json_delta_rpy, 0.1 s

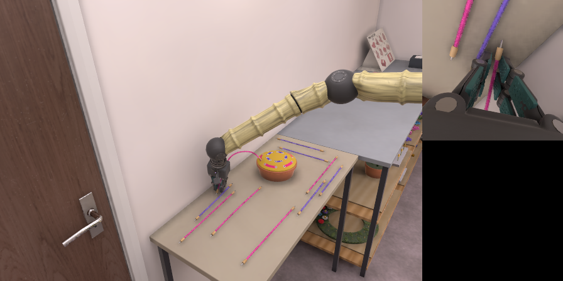R 979 -4 28, 20 -25 -95, 96 24 14, 15. Base. Camera 282 865 847, 56 -68 -48, -79 -61 -8

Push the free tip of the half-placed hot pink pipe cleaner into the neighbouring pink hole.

{"arm": {"grip": 0.19}}
